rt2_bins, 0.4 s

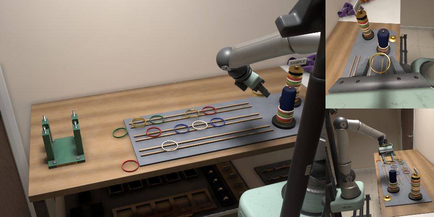R 364 25 186, 14 -69 -71, -98 -20 0, 59. Camera -667 688 856, 81 -23 -53, -29 -96 -2

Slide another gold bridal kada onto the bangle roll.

0 130 57 136 128 127 110 130
